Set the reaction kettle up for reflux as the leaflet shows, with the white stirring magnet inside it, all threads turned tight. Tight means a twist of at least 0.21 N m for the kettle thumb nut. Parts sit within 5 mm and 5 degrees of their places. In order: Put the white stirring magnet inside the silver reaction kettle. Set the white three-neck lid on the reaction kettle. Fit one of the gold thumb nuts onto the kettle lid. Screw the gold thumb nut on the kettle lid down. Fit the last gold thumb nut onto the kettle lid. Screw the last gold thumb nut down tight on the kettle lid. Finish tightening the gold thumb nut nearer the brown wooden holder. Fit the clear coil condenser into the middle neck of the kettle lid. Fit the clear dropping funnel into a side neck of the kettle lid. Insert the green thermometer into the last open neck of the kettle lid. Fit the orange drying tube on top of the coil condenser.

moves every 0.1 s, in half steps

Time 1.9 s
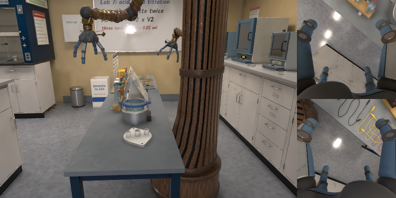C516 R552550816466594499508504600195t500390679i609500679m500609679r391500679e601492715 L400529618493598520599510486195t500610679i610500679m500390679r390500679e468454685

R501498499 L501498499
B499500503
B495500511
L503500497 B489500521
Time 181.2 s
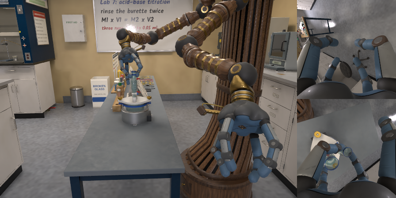C516 R477553566525584451411500455021t500479678i616500677m501520679r384500677e509499693 L555574359477567429438546564070t500545679i545500679m500455679r455500679e547509509

R503498503t500499500m500501500
Rt500499500m500501500
Rt500498500m500502500
R501498501t500498500
Rt500494500i507500496m499506500r493500496
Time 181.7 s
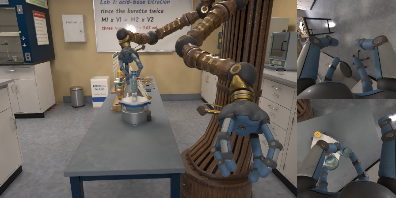C516 R477553566525584451411500455027t500476678i616500677m501523679r384500677e509499693 L555574359478567429438546564070t500545679i545500679m500455679r455500679e547509509

Ri517500491r483500491
Ri523500486r477500486
Rr484500489
Ri512500491r488500491
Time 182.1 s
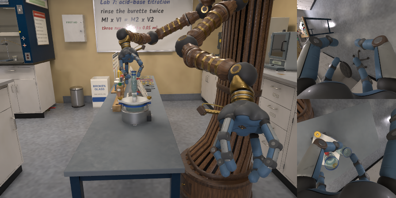C516 R477553566525584451411500455037t500472678i638500664m500528679r362500664e509499693 L555574359477567429438546564070t500545679i545500679m500455679r455500679e547509509

Ri508500493r492500493
R503492503i506500495r494500495
R503470503
R503446506t500503500m500496500
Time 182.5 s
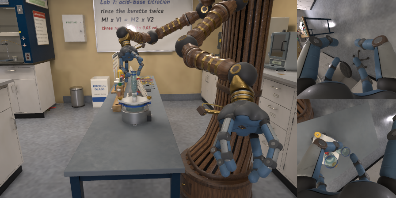C516 R477549566525583451411500455037t500472678i645500659m500528679r357500661e509498693 L555574359478567429438546564070t500545679i545500679m500455679r455500679e547509509

R503428514t500504500i502500498m500495500e486466508
R503422531499500501500t500504501m500495500r497500497e487466524
R502438565497502500500t500504501m500495500e500486554
R504464595497504497500t500501500m500497499e514506576
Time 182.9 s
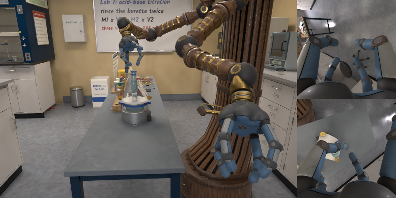C516 R478535575523583450410499456026t500477679i644500660m500522679r358500661e507493701 L555575359477567429438546564070t500545679i545500679m500455679r455500679e547509509

R503480609497506497500t500505498i501500499m500492497r498500498e523514586
R502486610499504499500t500502500i503500497m500499500r495500496e531514585
R501492609499504499500e533516579
R496494607497504497500i504500496r496500496e536516577
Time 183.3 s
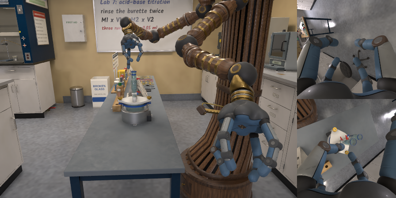C516 R477532599522582447408498460021t500479679i643500660m500520679r354500658e514496721 L555574359477567429438546564070t500545679i545500679m500455679r455500679e547509509

R492498609497504497500i504500496r499500499e538514572
R487500609497504497500e539510568
R482506607499504499500i503500497
R478508606499504499500
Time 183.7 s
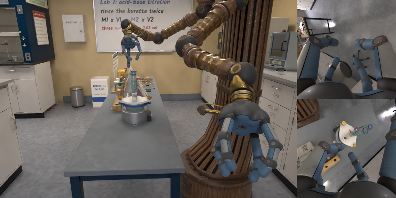C516 R474532622520581444407498463022t500479679i643500661m500521679r354500657e524500738 L555574359477567429438546564070t500545679i545500679m500455679r455500679e547509508

R474508604499504499500
R472510606499504499500i503500497e532500544
R472510603497504497500e529496541
R472510603497504497500e528498537
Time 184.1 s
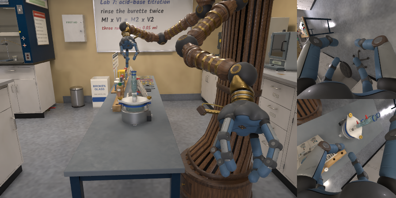C516 R467535644519579442406499467022t500479679i641500662m500521679r354500657e532501749 L555574359477567429438546564070t500545679i545500679m500455679r455500679e547509508

R472510603499506499500i503500497e525498531
R472510603499506499500e522496528
R471512604499504499500i503500497e518494524
R470514603499504499500i503500497e514492520
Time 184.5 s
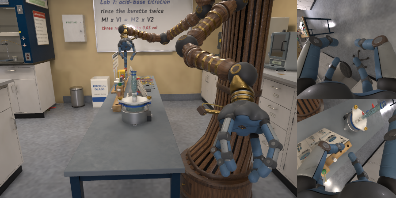C516 R460537667518577439405499470022t500479679i640500663m500521679r354500657e539501756 L556574359477567429438546564070t500545679i545500679m500455679r455500679e547509508

R464514600499506499500i503500497e507488516
R461518597500506500500i503500497e501486510
R458520594500504500500i503500497e493484504
R456524592499504499500i504500496e483482497
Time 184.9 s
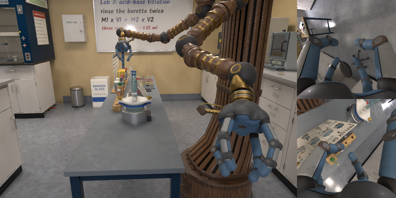C516 R451542688517576437404500474022t500479679i637500665m500521679r354500657e541499759 L556574359478567429438546564070t500545679i545500679m500455679r455500679e547509508

R451526590499504499500e476480490
R447528589500506500500i506500495e468474484
R446530584500506500500e458470474
R449534576500504500500e451470464
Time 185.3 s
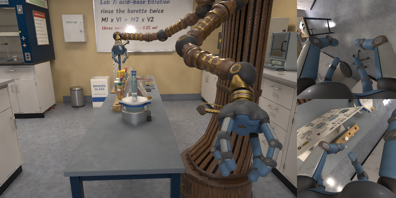C516 R439548707515574435403500477022t500479679i639500664m500521679r354500657e535494757 L555574359478567429438547564070t500545679i545500679m500455679r455500679e547509508

R460552553500504500500i505500496e452482457
R474568525501504501500i505500496e459498456
R490568501i505500496
R502554487i504500496
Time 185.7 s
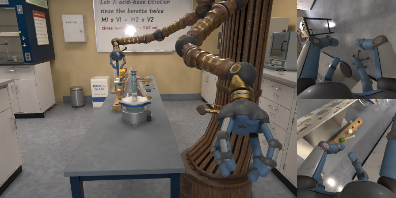C516 R434562712514574434402500479022t500479679i643500660m500521679r354500657e528493749 L555574359478567429438547564070t500545679i545500679m500455679r455500679e547509508

R506528489i503500497
R506508494
hold
hold
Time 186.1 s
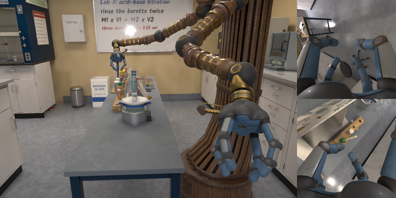C516 R435564711514574435402500479022t500479679i646500658m500521679r354500657e528496748 L556574359477567429438546564070t500545679i545500679m500455679r455500679e547509508

R507508473t500502499m500499499
R513518448t500501500m500499500
R517522441t500501500
R514518449t500503500m500498500e503518489
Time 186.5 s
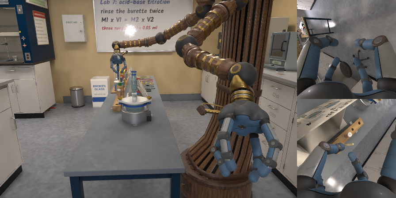C516 R437568700514575435402500479020t500480679i646500658m500520679r354500657e531500748 L555574359478567429438546564070t500545679i545500679m500455679r455500679e547509508

R513516459t500505500m500495500e497512489
R510512470t500505500
R506506483t500505500m500495500
Rt500505500m500495500
